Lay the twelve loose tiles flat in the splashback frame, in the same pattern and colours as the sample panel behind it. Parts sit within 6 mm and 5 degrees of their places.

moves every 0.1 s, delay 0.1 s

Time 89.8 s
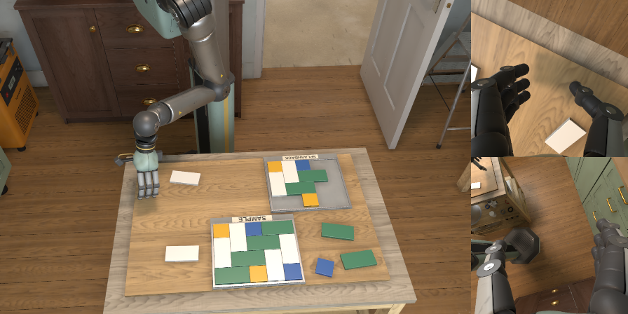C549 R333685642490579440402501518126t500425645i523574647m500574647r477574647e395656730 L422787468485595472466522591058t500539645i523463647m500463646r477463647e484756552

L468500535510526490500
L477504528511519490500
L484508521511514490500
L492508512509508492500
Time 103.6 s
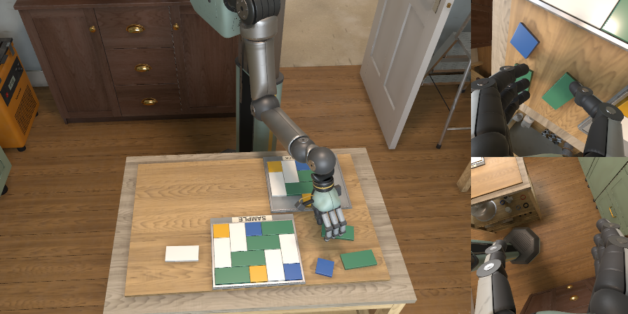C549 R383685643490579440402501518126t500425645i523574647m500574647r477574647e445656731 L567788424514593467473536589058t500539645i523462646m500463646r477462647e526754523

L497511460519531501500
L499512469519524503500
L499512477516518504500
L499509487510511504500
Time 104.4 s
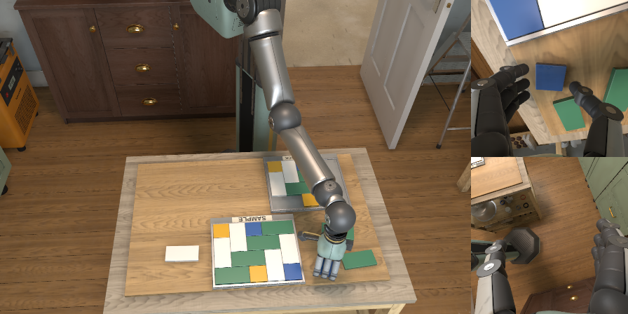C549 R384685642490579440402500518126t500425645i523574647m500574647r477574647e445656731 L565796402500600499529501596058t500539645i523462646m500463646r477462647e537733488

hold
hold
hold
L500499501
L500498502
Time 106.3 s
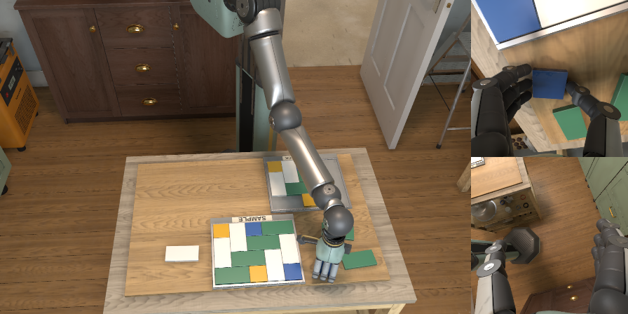C549 R383685643490579440402500518126t500425645i523574647m500574647r477574647e445656731 L565801402500600499530501595047t500532644i523467646m500467646r477466647e537732488

Lm500507499
Lt500489498
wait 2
L500497501
L500492501
L502485503499500500500
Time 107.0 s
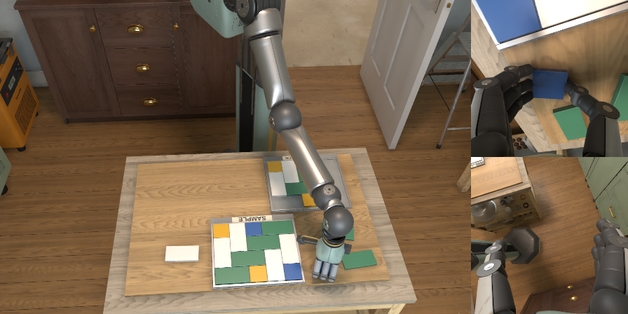C549 R383685643490579440402500518126t500425645i523574647m500574647r477574647e445656731 L564801402500600499530501595045t500532644i523468646m500469646r477469646e537732488

L502481507497499500500
L505480516492497498500
L508481526487496495500
L512483538484494494500
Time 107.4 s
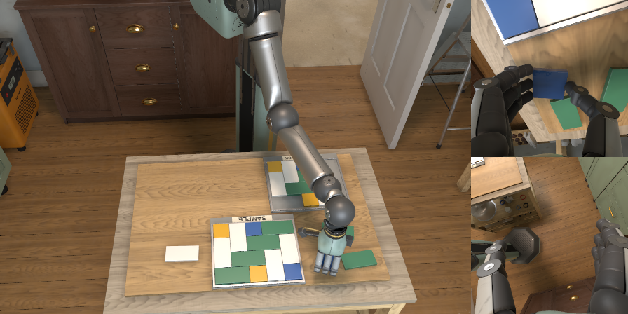C549 R384685642490579440402500518126t500425645i523574647m500574647r477574647e445656731 L566794405501600493528507596045t500532644i523468646m500469646r477469646e535738494

L516485549483492494500
L519488556486491494500
L520493559491491495500
L521497558497490498500
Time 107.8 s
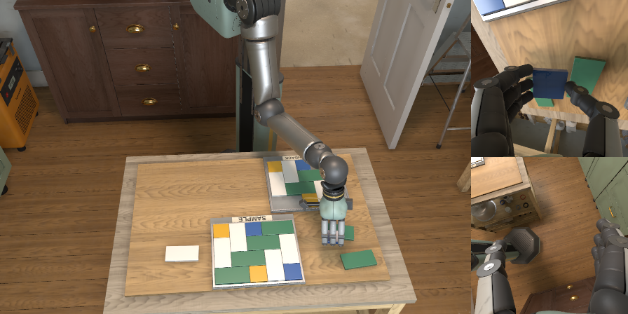C549 R383685643490579440402500518126t500425645i523574647m500574647r477574647e445656731 L573788424512595470519527594045t500532644i523468646m500469646r477469646e527753520

L521500557503490501500
L520504552508491504500
L519510547513492507500
L515514537515493510500
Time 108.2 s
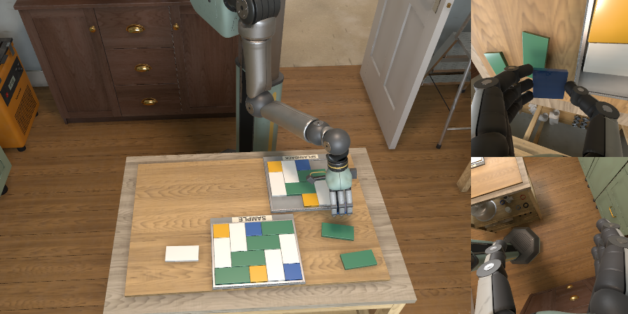C549 R383685643490579440402500518126t500425645i523574647m500574647r477574647e445656731 L582787449515595474505526597045t500532644i523469646m500469646r477469646e521757533

L512514526515495512500
L508512516512497510500
L504509508508499506500
L501505503
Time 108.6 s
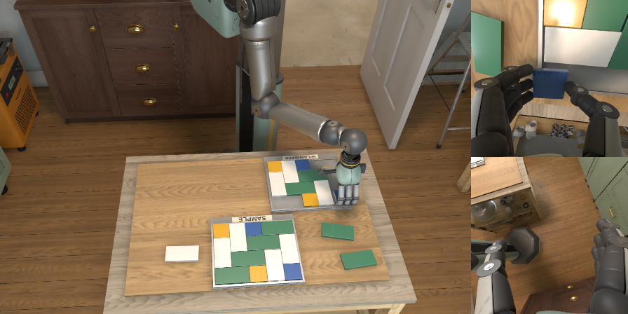C549 R384685643490579440402500518126t500425645i523574647m500574647r477574647e445656731 L587793462502600495495505600045t500532644i523469646m500469646r477469646e526755529

L501501501501500500500
hold
L500499500
hold
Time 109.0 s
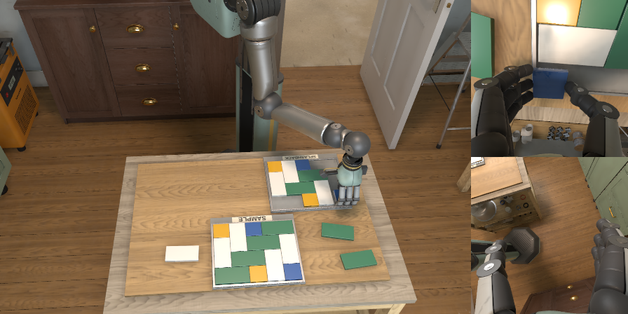C549 R383685643490579440402500518126t500425645i523574647m500574647r477574647e445656731 L587795463500600498495502600045t500532644i523469646m500469646r477469646e528755529

hold
hold
L500500499
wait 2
L501500500
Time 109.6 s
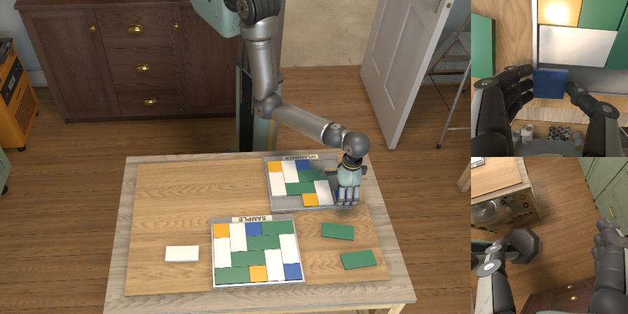C549 R384685643490579440402500518126t500425645i523574647m500574647r477574647e445656731 L587795463500600498495502600045t500532644i523469646m500469646r477469646e528755529

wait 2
L500504501500501500500
L499507502
L499507502500501500500
L499505501
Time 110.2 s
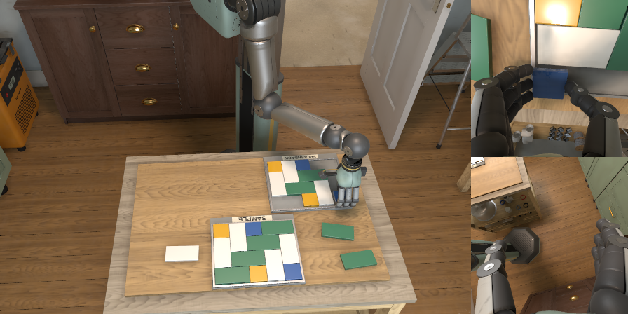C549 R384685643490579440402500518126t500425645i523574647m500574647r477574647e445656731 L587797464500600498496502600045t500532644i523469646m500469646r477469646e528755529

L498502502
L497500503t500491499i500504500m500505500r500504500
L498501502t500497500i500501500m500502500r500501500
Lt500501500i500499500m500499500r500499500
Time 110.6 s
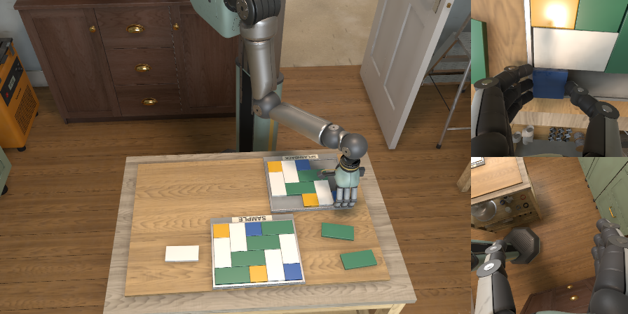C549 R384685643490579440402500518126t500425645i523574647m500574647r477574647e445656731 L586798464500600498497502600045t500532645i523468646m500468646r477468647e527756530

L500501500
L500501500t500501500i500499500m500499500r500499500
Lt500503500i500498500m500498500r500498500
Lt500506500i500495500m500495500r500496500
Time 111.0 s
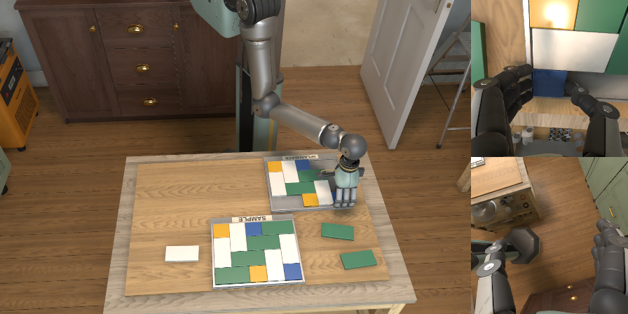C549 R384685643490579440402500518126t500425645i523574647m500574647r477574647e445656731 L586798464500600498497502600047t500533645i523467646m500468646r477468647e526756531

Li500496500m500496500r500496500
hold
hold
L500496500
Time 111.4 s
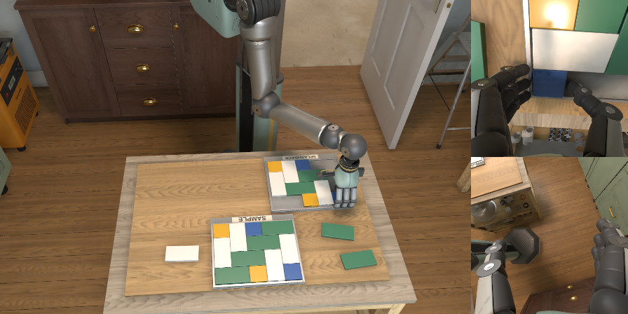C549 R384685643490579440402500518126t500425645i523574647m500574647r477574647e445656731 L586798465500600498497502600056t500538645i523463646m500464646r477464647e526756531

L500491499t500501500m500499500r500499500
L499485495499501500500
L498483487498503499500
L494489465497506497500
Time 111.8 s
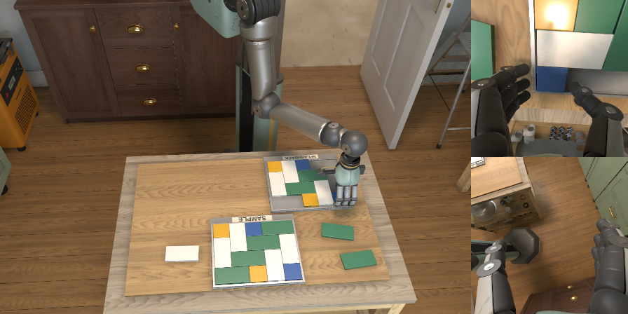C549 R384685643490579440402500518126t500425645i523574647m500574647r477574647e445656731 L586793463501600497498503600057t500538645i523463646m500463646r477463647e526756530

L489498444497510497500
L489506439500511500500
L491511445504510503500
L494510464504506503500
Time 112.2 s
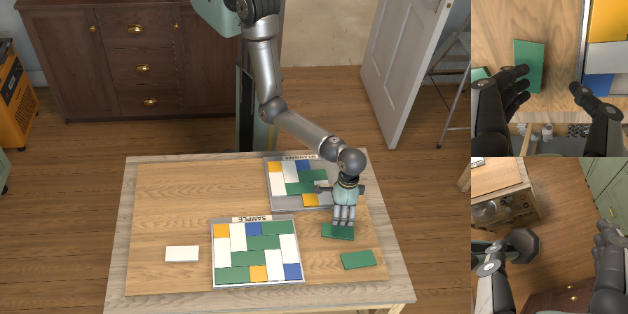C549 R383685643490579440402501518126t500425645i523574647m500574647r477574647e445656731 L581794440502600496512504599058t500539645i523463646m500463646r477463647e531752519

L497506484501503501500
L499502496
hold
hold
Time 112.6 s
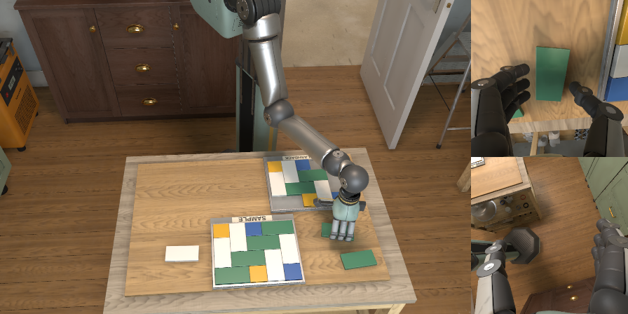C549 R384685642490579440402500518126t500425645i523574647m500574647r477574647e445656731 L580796433500600499516501599058t500539645i523463646m500463646r477463647e535748511

hold
L501507500
L501514500
L501513501
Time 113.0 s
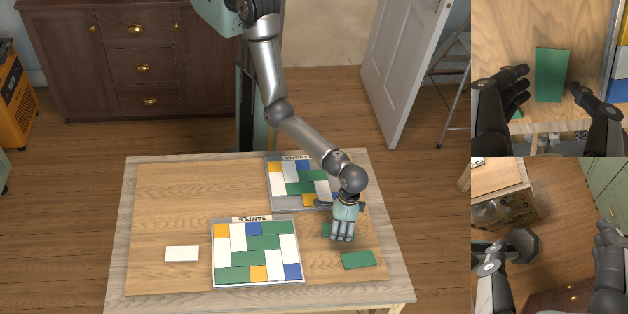C549 R384685643490579440402500518126t500425645i523574647m500574647r477574647e445656731 L580798433500600498516502599058t500539645i523463646m500463646r477463647e535748511

L501509501t500498500i500502500m500501500r500502500
L500505501t500497500i500501500r500501500
L500502501t500494499i500503500m500503500r500503500
L500503500t500489499i500505500m500505500r500505500
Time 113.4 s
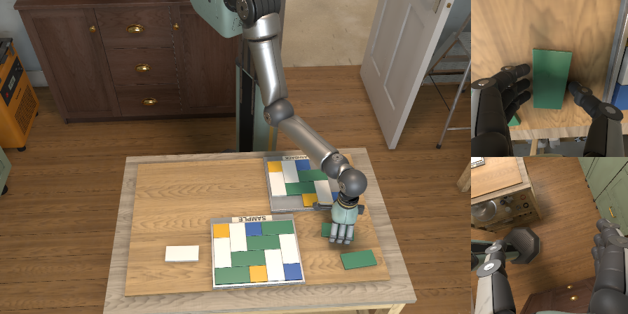C549 R383685643490579440402500518126t500425645i523574647m500574647r477574647e445656731 L580801433500600498516502599056t500538645i523464646m500464646r477464647e535749512

Lt500487498i500506499m500506499r500506499
Lt500488498i500507499m500507499r500507499
L500503500t500489498i500507499m500507499r500507499
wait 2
L500498500t500489498
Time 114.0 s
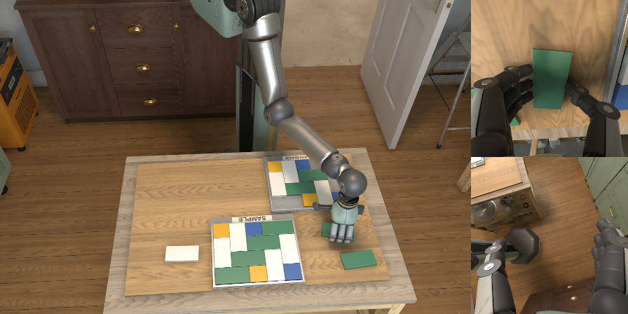C549 R383685643490579440402500518126t500425645i523574647m500574647r477574647e445656731 L580802433500600498516502599045t500532644i523469646m500469646r477469646e535748512

L500492500
L498485501
L494480504498499499500
L481479512492497497500
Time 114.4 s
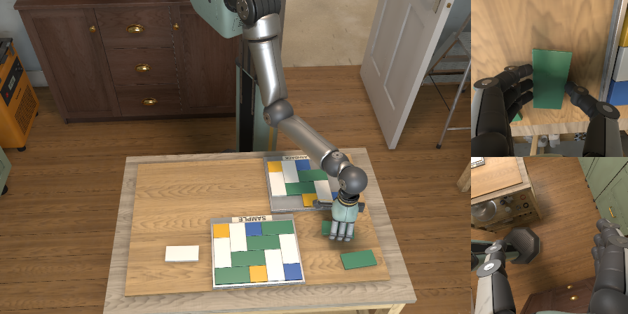C549 R384685642489579440402500518126t500425645i523574647m500574647r477574647e445656731 L579797434500600498516502599045t500532644i523469646m500469646r477469646e535749512

L467480520487495494500
L453484529486493495500
L444488534487491497500
L446496531497491502500
